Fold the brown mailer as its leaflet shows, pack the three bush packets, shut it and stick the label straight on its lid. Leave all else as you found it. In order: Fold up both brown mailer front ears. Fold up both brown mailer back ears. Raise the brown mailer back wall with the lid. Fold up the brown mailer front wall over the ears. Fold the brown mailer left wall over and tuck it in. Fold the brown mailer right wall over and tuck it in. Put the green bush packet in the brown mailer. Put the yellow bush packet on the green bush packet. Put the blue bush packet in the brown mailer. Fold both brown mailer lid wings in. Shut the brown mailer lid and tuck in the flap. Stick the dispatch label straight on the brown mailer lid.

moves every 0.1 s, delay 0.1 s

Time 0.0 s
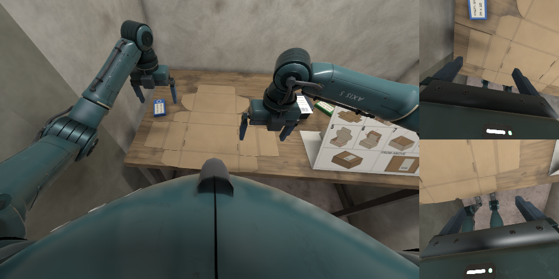C556 R541598320500600500600500498110e610553292 L455600364500600500600500498110e424574301 E501554

hold
R500497500 L500497500
R500490500e500491500 L500490500e500491500
R500482500e500482500 L500482500e500482500
R500477500e500477500 L500477500e500477500
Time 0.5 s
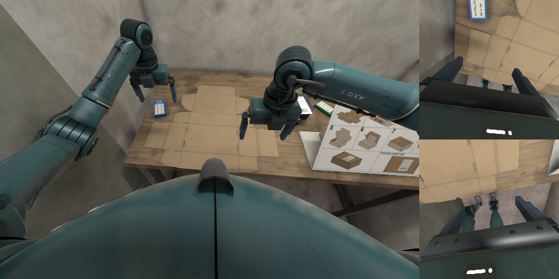C556 R541597320500600500600500498110e610553292 L455599364500600500600500498110e424575301 E501554

R500476500e500477500 L500477500e500477500
R500479500e500478500 L500479500e500478500
R500486500e500483500 L500485500e500483499
R500494500 Le500492499
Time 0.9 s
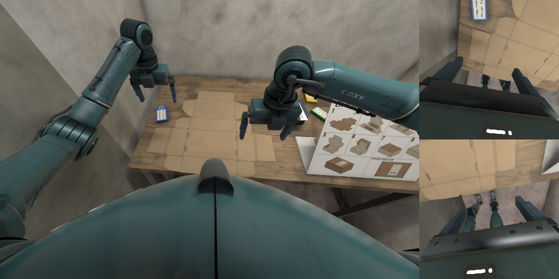C556 R541598321500600500600500498110e610553293 L455599364500600500600500498110e424575301 E501554

hold
hold
L500499500
hold
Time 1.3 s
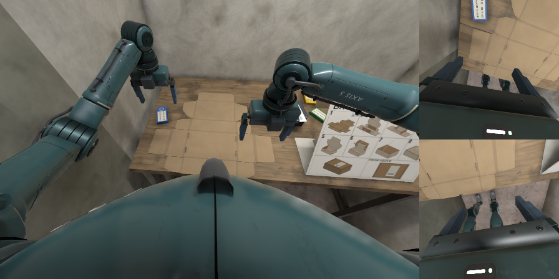C556 R541598321500600500600500498110e610553292 L455600364500600500600500498110e424574301 E501554

E497499
E479495
E450488
E423481
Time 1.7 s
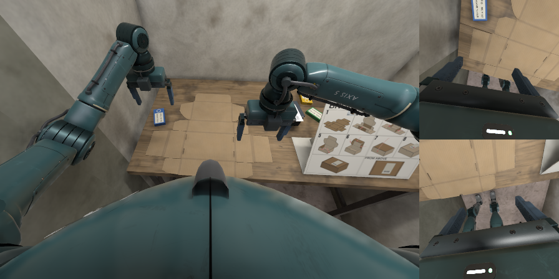C555 R537598322500600500600500503110e608553297 L450600361500600500600500502110e421575297 E499554

E411478
E422480
E449487
hold
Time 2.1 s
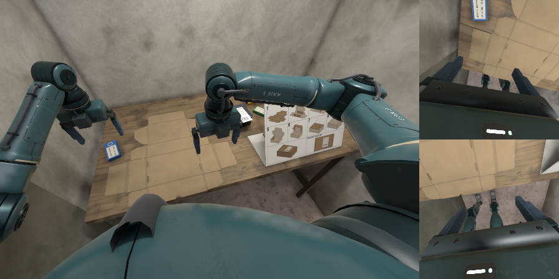C550 R504600327500600500593500536110e579554327 L408602334500600500593500536110e404576265 E479549

hold
hold
hold
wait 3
R499500498499501500500
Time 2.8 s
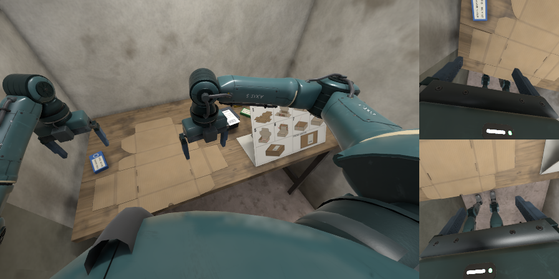C549 R498600327500600500591500541110e573555331 L403602329500600500591500541110e402577259 E476548

R498501495498502501500
R496502491495504502500
R495503486492507503500e502498500
R493504481490510504500e502497500
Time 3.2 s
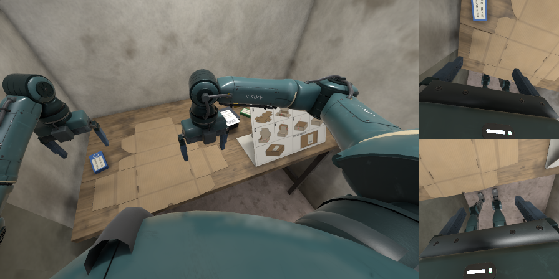C549 R497601324498600495593504537110e573556331 L403602329500600500591500541110e402577259 E476548

R491503477487512504500e502501499
R489502473484515504500e501501499
R487500469481518503500e501502499
R485497465478520502500e501503499
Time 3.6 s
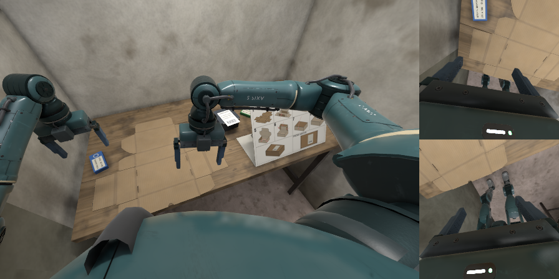C549 R493602313490597476598514516110e574555331 L403602329500600500591500541110e402577259 E476548

R483493463475523501500e502502499
R482489463472526499500e503501499
R481484464469529496500e504501499
R479479466466532493500e504502498
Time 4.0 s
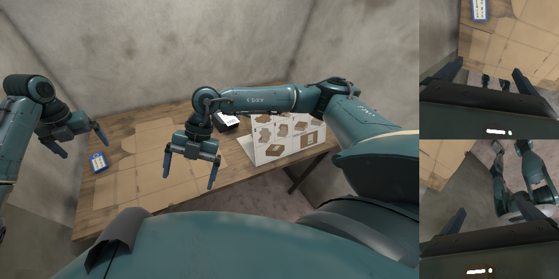C549 R486599297476582447596511474110e574556331 L403602329500600500591500541110e402577259 E476548

R476475470462533490500e504503498
R474472477459535487500e504503498
R473471485456536483500e504503498
R471470494452536480500e504502498
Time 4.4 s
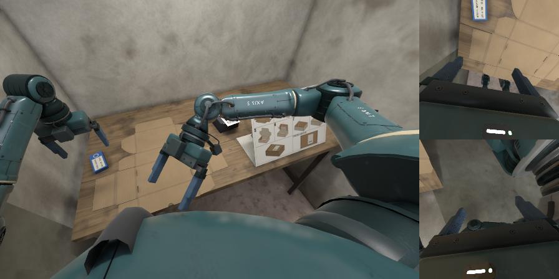C549 R476588285455551427569468435110e576557330 L403602329500600500591500541110e402576259 E476548

R470472504449536477500e504502498
R471478515447535474500e504504497
R472486525445534472500e504505497
R474495533443534470500e505505497
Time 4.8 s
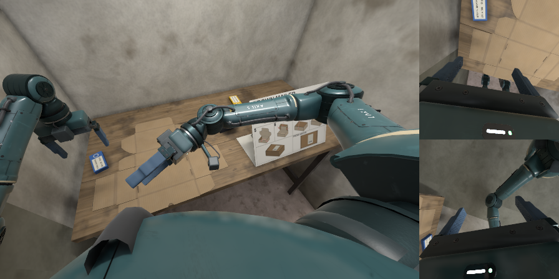C549 R463577288428517433513408462110e577558329 L403602329500600500591500541110e402577259 E476548

R478506539441534470500e504505497
R483517542440534470500e504503498
R489529542440534470500
R495539539441534471500
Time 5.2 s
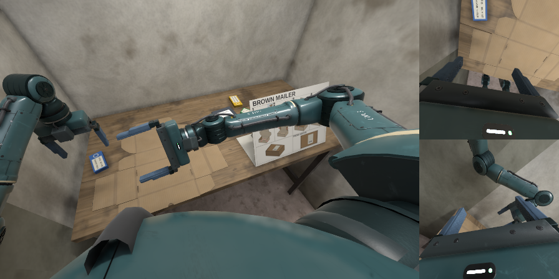C549 R454581305407511466471419551110e579559329 L403602329500600500591500541110e402576259 E476548

R502548533444534471500
R510554525447534471500
R517556516451534472500e497502500
R523556507456534473500e496503500
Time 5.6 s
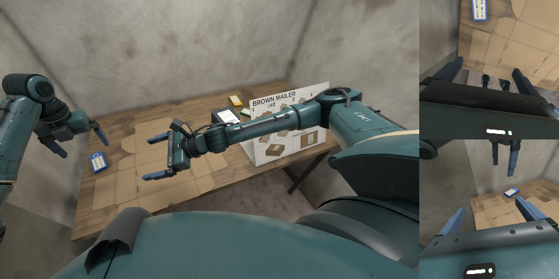C549 R456602318408539496494496600110e579560328 L403602329500600500591500541110e402576259 E476548

R527552499462533473500e494503501
R531548493468531474500e493503502
R533541489473528475500e493502502
R534534487478526476500e492502502
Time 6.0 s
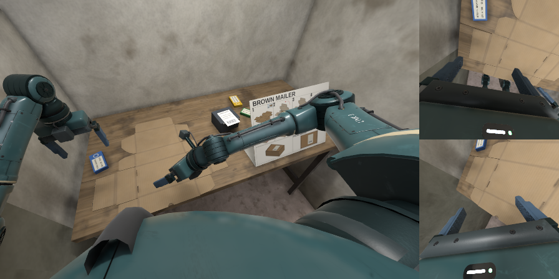C549 R468624317432573506548539579110e577562328 L403602329500600500591500541110e402576259 E476548

R535529484482524476500e492502502
R536524484485523477500e492502502
R534518485488520479500e493503501
R532514486491518481500e494502501
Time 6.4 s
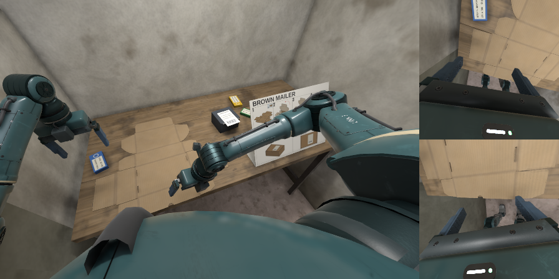C549 R484636311463593504583532545110e574563329 L403602329500600500591500541110e402576259 E476548

R530510486494516483500e494502501
R527507487495513485500e494501501
R523505490496511487500
R519503493498509489500
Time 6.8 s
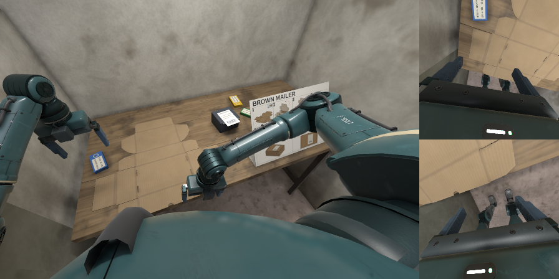C549 R496640305487599501597513522110e572564329 L403602329500600500591500541110e402577259 E476548

R516502493498507491500
R512501495499505493500
R507500497500503496500
hold
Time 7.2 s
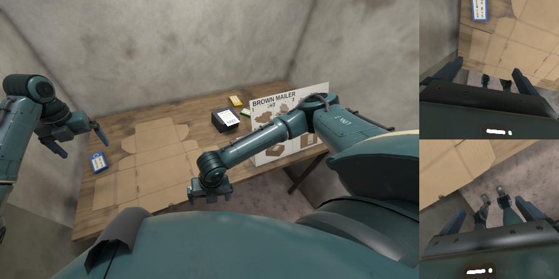C549 R502641303499600500599501513110e570564329 L403602329500600500591500541110e402577259 E476548

hold
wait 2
B502496504
B504490510
B506483516
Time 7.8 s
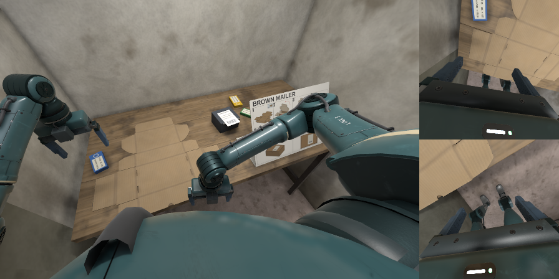C549 R503641303500600500599500512110e571564330 L403602329500600500591500541110e402577259 E476548

B509477520
B511472525
B512469529
B513467531
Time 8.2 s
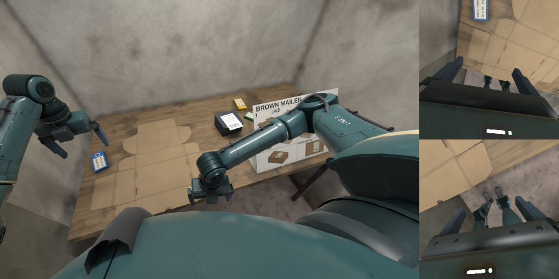C549 R503641303500600500599500512110e570564330 L403602329500600501591500541110e402577259 E476548

B514466531
B514466532
B513467531
B512469529
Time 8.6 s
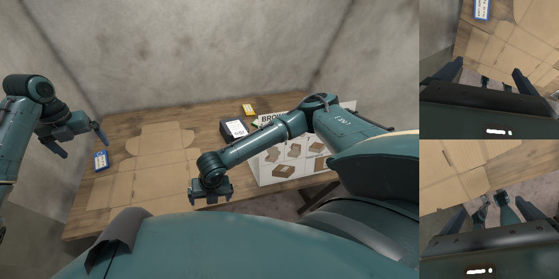C549 R503641303500600500599500512110e570564329 L403602329500600500591500541110e402577259 E476548

B511473525
B509478520
B507484515
B504490510
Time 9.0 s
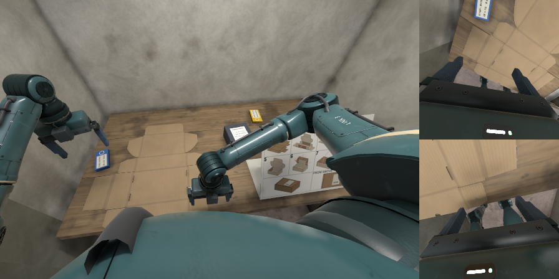C549 R503641303499600500599501512110e570564329 L403602329500600500591500541110e402577259 E476548

hold
hold
hold
hold
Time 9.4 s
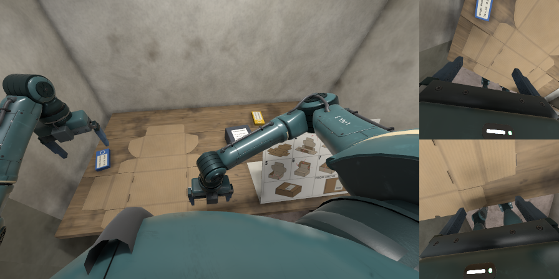C549 R503641303499600500599500512110e570564329 L403602329500600500591500541110e402577259 E476548

hold
E503500
E519500
E547500
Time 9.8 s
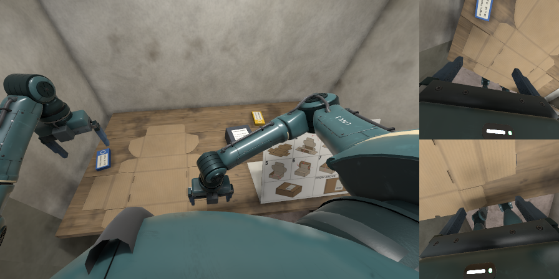C549 R503641303500600500599500512110e571564329 L404602329500600500591500541110e402577260 E476548

E574500
E586500
E575500
E548500
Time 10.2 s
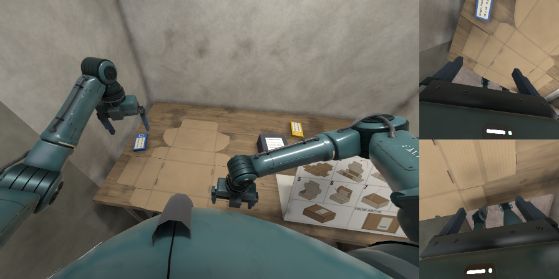C549 R525641300500600500598500482110e597564305 L437602354500600500599500512110e415577288 E493548

hold
hold
hold
hold
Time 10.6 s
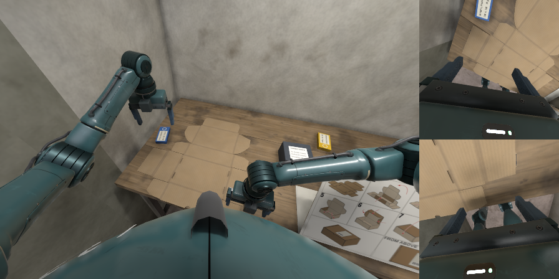C549 R533641296500600501596500471110e605564293 L452602361500600500600500500110e423577298 E500548

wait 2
R501504500500500500460 L493515487501503499460e479507487
R503508500500500500460 L485530474502506499460e459511474
R503510499500500500460 L481537467500508500460e454506471
R503510499500500500460 L483537467498508501460e459500474
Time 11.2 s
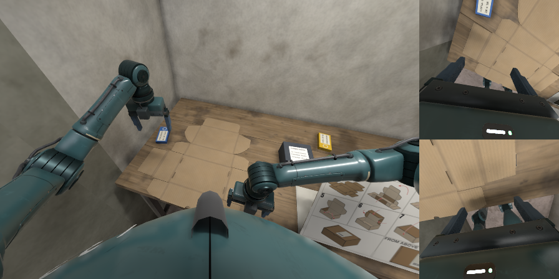C549 R533643296500600500596500471100e605565292 L449609356501600502600500496097e414579292 E500548

R503511500500500500460 L484537468498508501460e466503472
R503510500500501500460 L483537468499508500460
R501510500500500500460 L482537467500508499460
R501511500500500500460 L483537468500507499460
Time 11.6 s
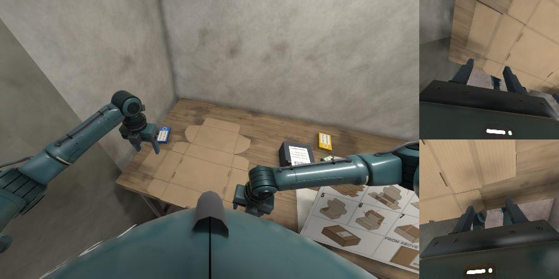C549 R535647296500600500595500470064e606567291 L442625342499600500599501484061e400581280 E500548

R500512500500500500460 L484539471499507500460
R500512500500500500460 L487542476499507500460
R500512500500500500463 L491546485500506500465
R500512500 L496547493500504500500
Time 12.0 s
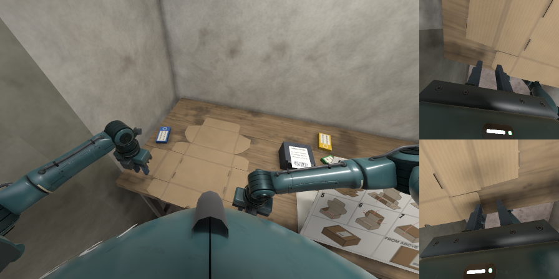C549 R535652296500600500595500470028e605569291 L436642329500600500596500473025e392584268 E500548

R500513500 L499536498
R500514500 L500522500
R500511500 L500511500
R500507500 L500507499
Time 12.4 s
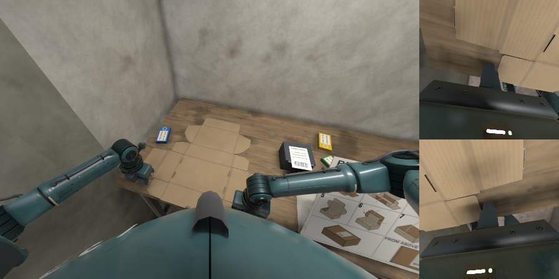C549 R535658296500600500595500470000e604572290 L435657328500600500595500470000e395588265 E500548

R500504500 L500505500
hold
hold
R493503502 L508503498
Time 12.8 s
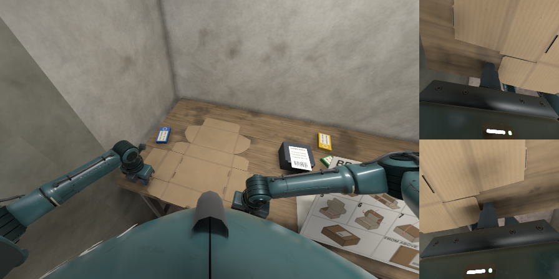C549 R535659297500600501595500470000e603573291 L434658328500600500595500470000e395589266 E500548

R488502504 L514502497
R486501504 L515501497
R492500503500500501500e493499505 L509500498
R495495502 L506495499
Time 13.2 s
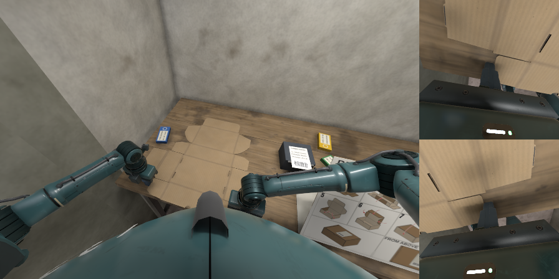C549 R532658297501600500595499470000e601574292 L438658327499600500596501470000e396590266 E500548

R494488502 L506488498
R492480503 L509481497
R491478503 L510480497
R498489501 L503490500
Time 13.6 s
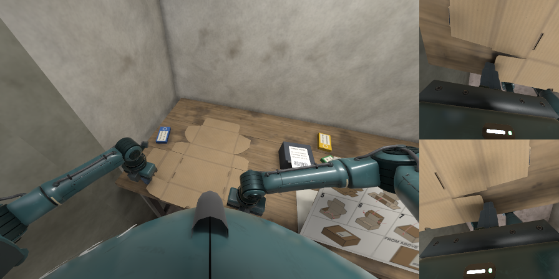C549 R531653297502600500595498470000e600572293 L438652327499600501596502470000e395588266 E500548

R507503498 L494504503
R510516497 L491516503
R506522498 L494521501500500500500
R499516500 L502515499
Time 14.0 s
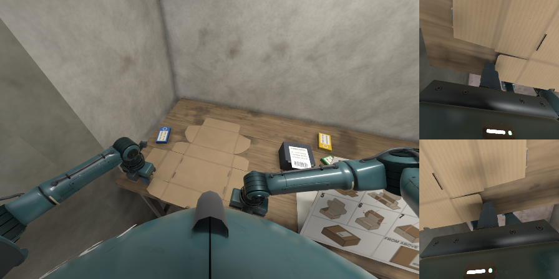C549 R533656297500600500595500470000e603571292 L436655327500600500595500470000e395588266 E500548

R493504502e493501505 L507505498
R492495503501500502500 L507495498500500498500
R493490503501500504500 L506490498499500496500
R491483503502500507500 L509484497498500493500
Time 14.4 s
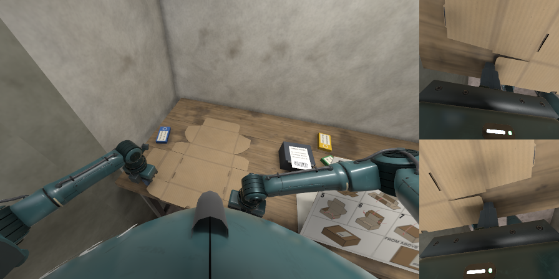C549 R531657297499600500595501470000e601573292 L438657327501600500595499470000e396589265 E500548

R489479504503500509500 L512481496497500491500
R486479506504500511500 L516480495496500489500
R483480507504500512500 L518482494496500488500
R481483507505500512500 L520485494496500488500
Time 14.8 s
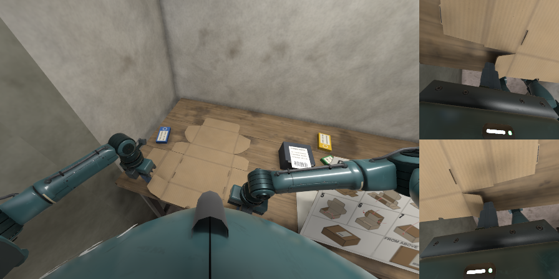C549 R528649299486599504594514470000e605570290 L442648326514599496594486470000e394588265 E500548

R480487508505500512500 L520488494496500488500
R481491507503500511500 L520491494497500489500
R480494507503500509500e498502501 L520495493497500490500
R478500507502500507500e491505505 L522500493497500493500
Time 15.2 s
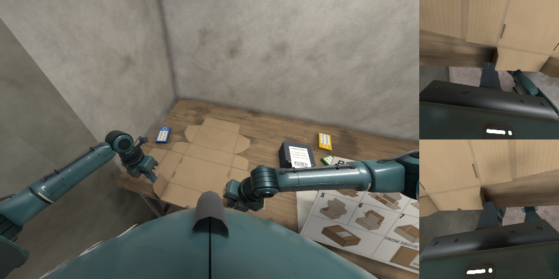C549 R519644301470595509591531471000e608570288 L450644323530595491591469471000e394588264 E500548

R476506508502500505500e485509507 L524506493498500495500
R474512509500500501500 L527513491500500499500
R474517508499500497500 L526517491501500503500
R477521507498500494500 L523520492502500506500
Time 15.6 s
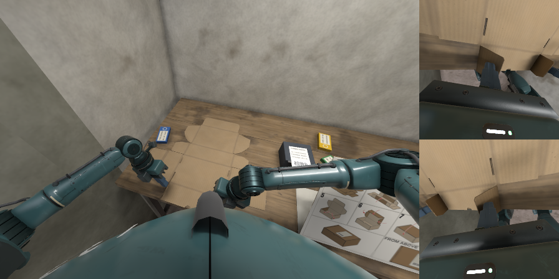C549 R508647305466594510589535472000e601573292 L461647320534593489589465472000e398592264 E500548

R483522506498500493500 L518522494503500507500
R490518503498500494500 L511519496502500506500
R495513501 L504513498501500504500
R498507500 L501507500
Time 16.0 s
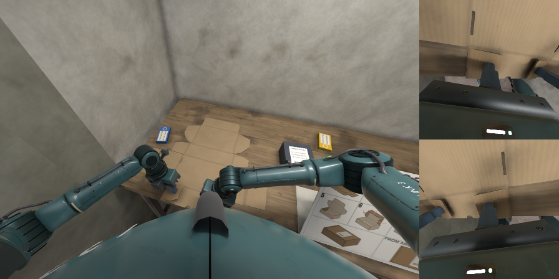C549 R502655307475596508592526471000e588578296 L468655318525596492592474471000e404596265 E500548

R500500500500500499500 L500500500501500500500
R501484499503500494500e495491508 L499484501506500502500
R504465499506501489500e491482515 L496465502511500505500
R508455499508501487500e491478516 L492456505514499506500
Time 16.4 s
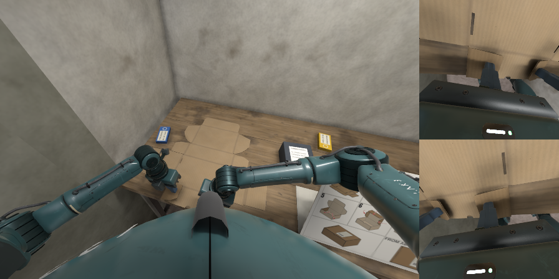C549 R502651306481598511593522472000e586578297 L467651318522598498593479470000e403596265 E500548

R513459499507501487540e492479514 L489460507513499506540
R515474498503501489500 L486475508509499506500
R517491496500501492500 L484491507504499507500
R517499495498501493500 L483499506502499507500
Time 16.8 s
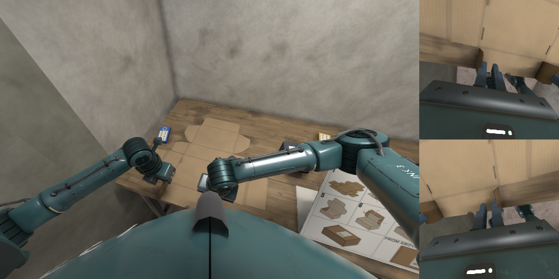C549 R508637306498598519595508471016e583569303 L462637320513598514595492469016e398591265 E500548

R516502495498501493500 L485503505502499506500
R509513497 L490514503
R503524499 L496525501
R501524499 L500524500500500501500
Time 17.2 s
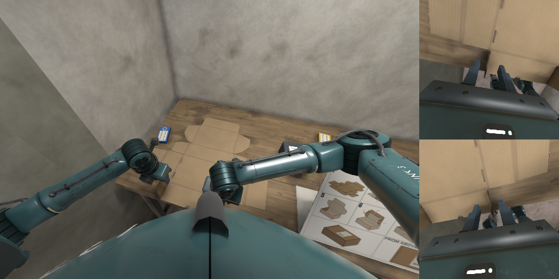C549 R513641304505598517595500470040e584570303 L457641322506598516595499470040e396590265 E500548

R500517499 L501517499
R500509500 L501508499
Re498498501 L500503500
hold
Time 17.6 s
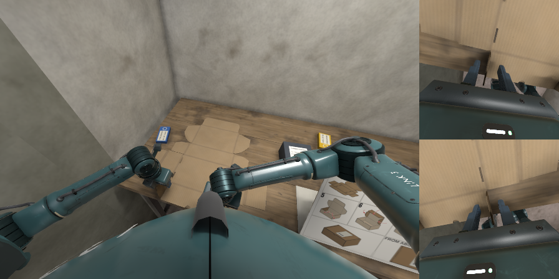C549 R513648304505598517595500470040e583574301 L457647322505599517595500470040e398592263 E500548

R500500500500500500460 L500500500500500500460
R500500500
hold
hold
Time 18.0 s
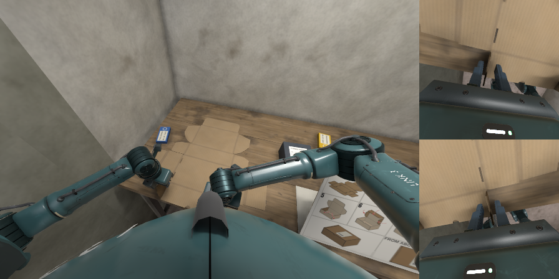C549 R513648304505598517595500470021e583573301 L457647322505599517595500470021e398592263 E500548

hold
hold
hold
hold
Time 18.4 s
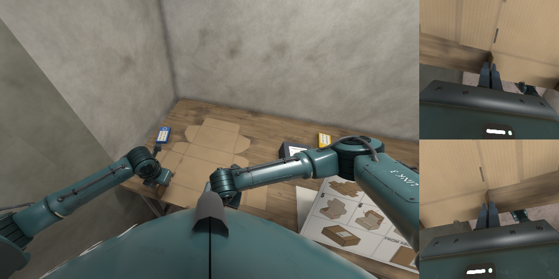C549 R513648304505598517595501470002e583573301 L457647322505599516595500470002e398592263 E500548

hold
R509500502500497500500 L506500496500497500500
R519500504500494499500 L514500492500493500500
R527500507500491499500 L521500488500491501500
R530500508500490499500 L524500487500489501500
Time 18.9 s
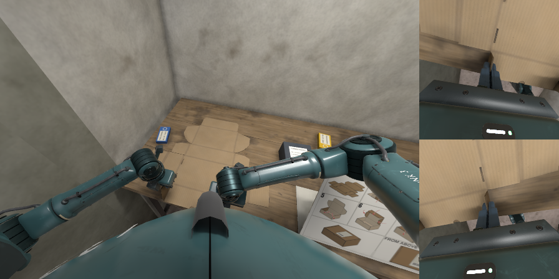C549 R518648305504598517597500477002e587572300 L461647320504598517597500476002e400594263 E500548

R531500509500489500500 L526500486500489500500
R530500509500489500500e526484492 L526500487500489500500
R526500508500491499500 L523500489500491500500
R521500507500493499518 L519500491500493500518
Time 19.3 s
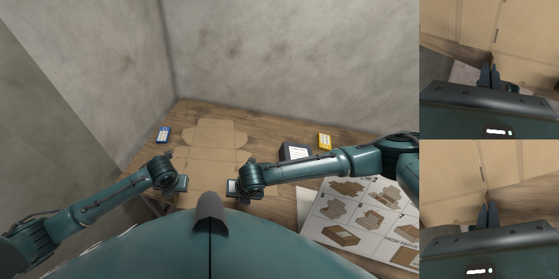C549 R531648310500598517600501493002e599565297 L473647314501598517600500493002e408600263 E500548

R512500504500496499500 L511500495500496500500
hold
L500500500500500500500
R500497501500500500500 L500497500
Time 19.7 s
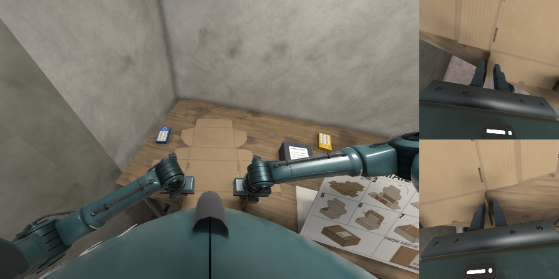C549 R535648311500599517600500498020e604563295 L476647312500598517600500498020e413603263 E500548

R500480501 L500481500
R501466503500500500480 L499467503500500500480
R508478518499500500500e506482501 L492477518499500500500
R516498534497500500500e505487500 L486497535497500500500
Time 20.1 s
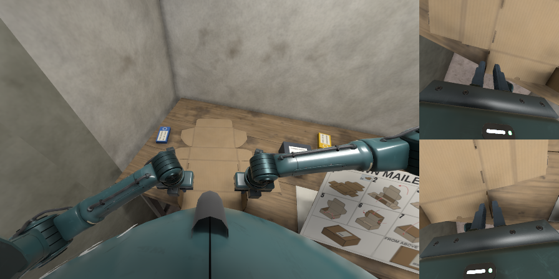C549 R536639312500599517600500499011e605559295 L476638314501598518600500498015e413602265 E500548

R520508543497500500500e502494500 L482508544496500500500
R520508544497500500500e500497501 L482508545497500500500
R520507543497500500500e497498503 L481507543497500500500
R520507544497500500500e494498505 L481507544497500500500
